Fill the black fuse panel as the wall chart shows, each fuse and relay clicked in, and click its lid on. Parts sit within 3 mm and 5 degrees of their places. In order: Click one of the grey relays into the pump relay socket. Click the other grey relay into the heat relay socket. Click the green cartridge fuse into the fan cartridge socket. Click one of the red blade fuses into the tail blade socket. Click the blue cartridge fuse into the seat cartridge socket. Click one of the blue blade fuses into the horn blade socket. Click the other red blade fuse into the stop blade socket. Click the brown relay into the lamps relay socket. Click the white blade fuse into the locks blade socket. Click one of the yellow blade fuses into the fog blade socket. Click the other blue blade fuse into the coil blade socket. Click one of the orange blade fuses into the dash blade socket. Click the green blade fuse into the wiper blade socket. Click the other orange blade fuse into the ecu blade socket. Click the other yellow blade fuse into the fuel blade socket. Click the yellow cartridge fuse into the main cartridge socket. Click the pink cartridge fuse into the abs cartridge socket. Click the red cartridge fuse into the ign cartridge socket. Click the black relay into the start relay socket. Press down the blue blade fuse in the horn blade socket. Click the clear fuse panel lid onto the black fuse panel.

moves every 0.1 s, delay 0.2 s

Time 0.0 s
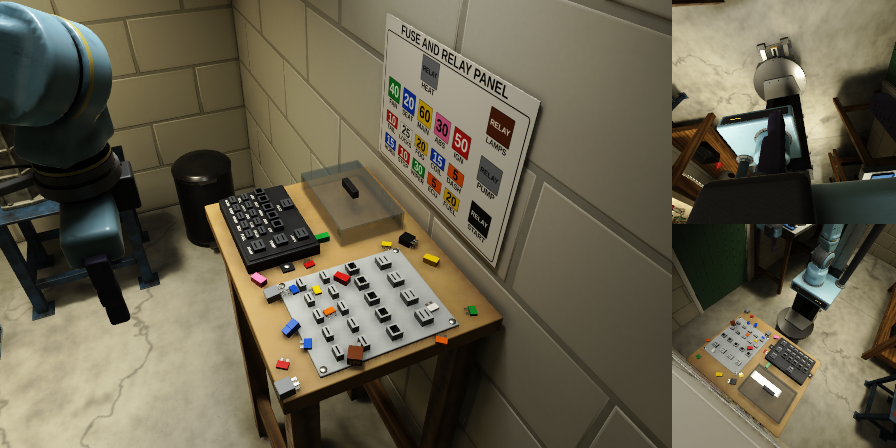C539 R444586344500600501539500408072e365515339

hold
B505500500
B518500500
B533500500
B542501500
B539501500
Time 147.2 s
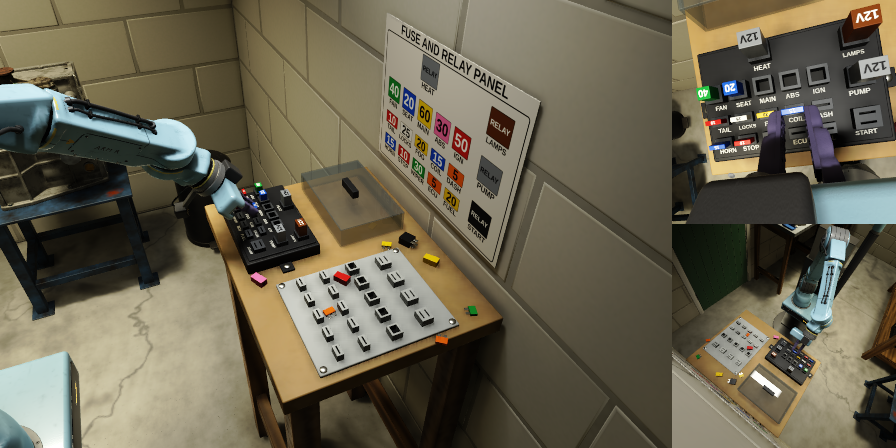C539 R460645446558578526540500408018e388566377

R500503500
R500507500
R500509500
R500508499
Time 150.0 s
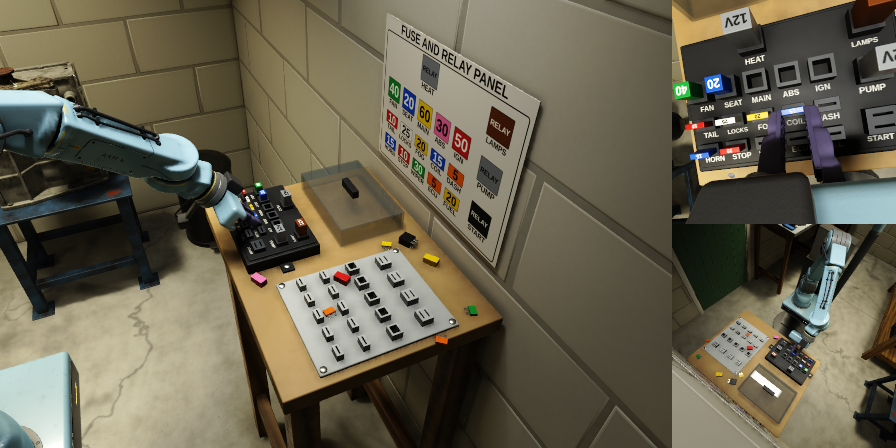C539 R460652446558577526540501408018e389567380

hold
R499501500
hold
hold
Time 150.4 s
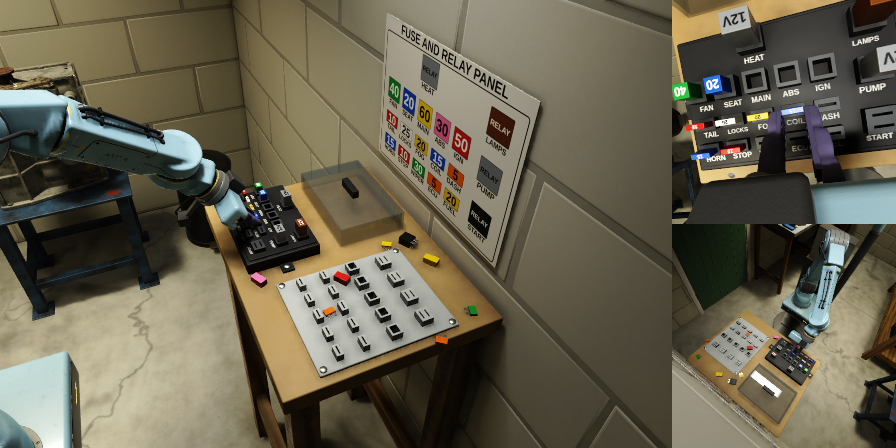C539 R460652446555580525540500408018e390568379

R500500500
hold
hold
hold
R500500500500500500510
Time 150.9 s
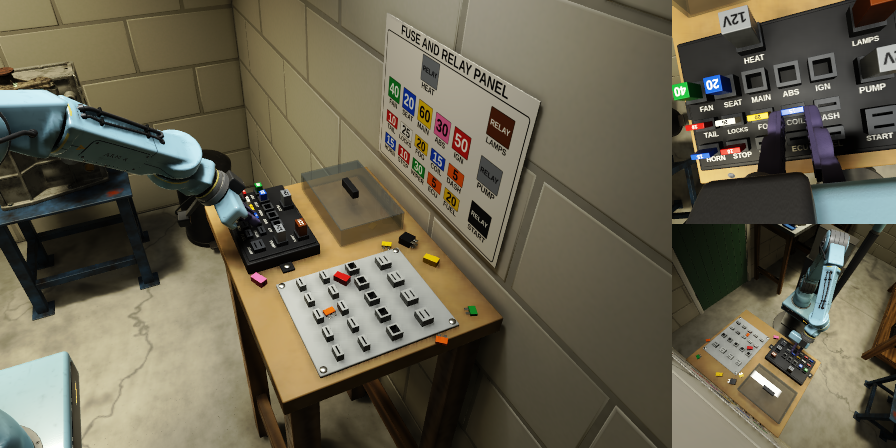C539 R460652446555580525540500408018e390568380

R500500500500500500505
hold
hold
hold
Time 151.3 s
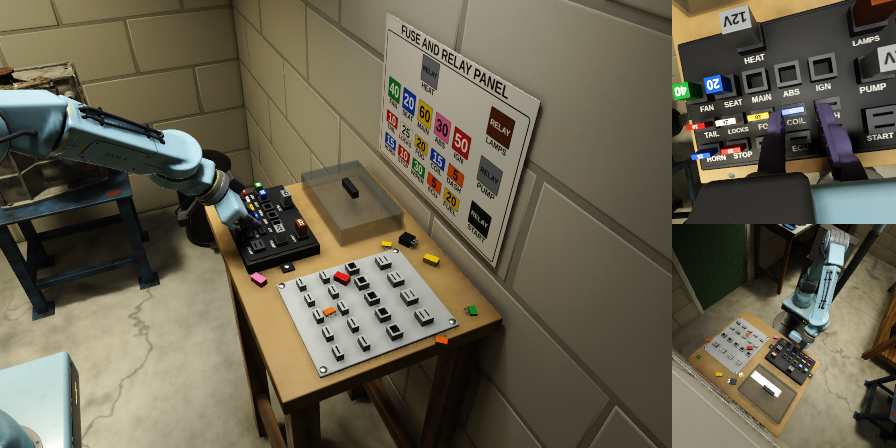C539 R460652447555580525540500408028e390568380

hold
hold
hold
R497486499
R495473498501502501500
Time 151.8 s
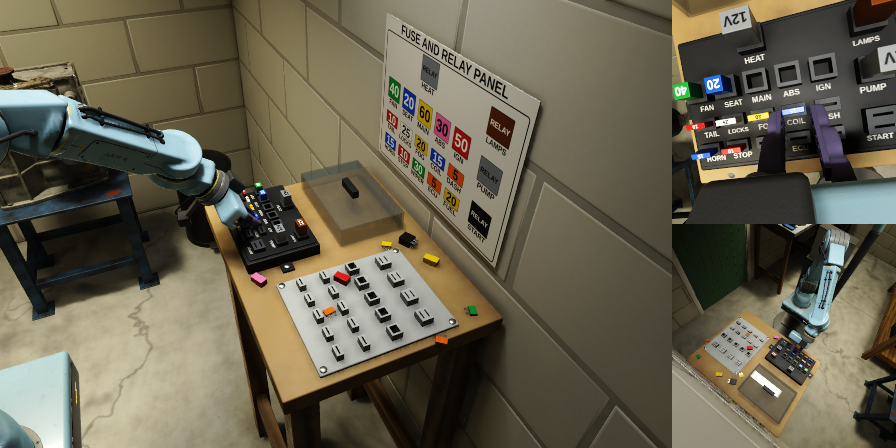C539 R460652447555580525540500408023e390568379

R502474492505509506500
R514486485510516512500
R527493476514521516500
R536494469516524518500
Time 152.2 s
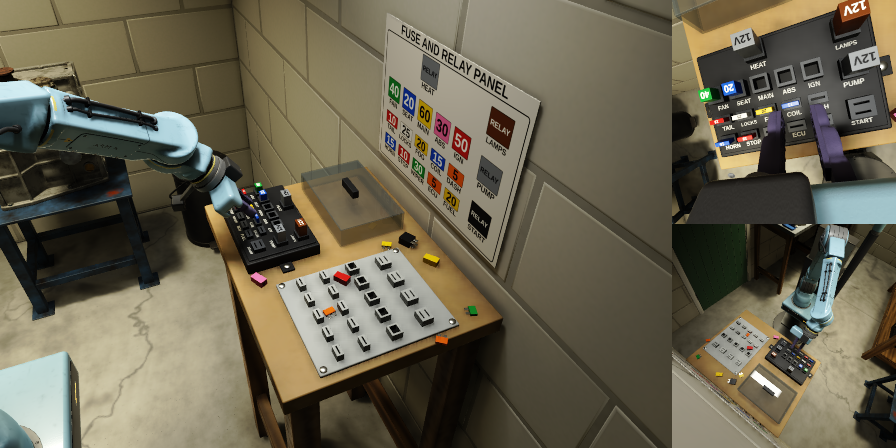C539 R460644445554581524535505406023e389565375

R542497465516525519500
R544499464516524518500
R543500465516523517500
R545501464515523517500
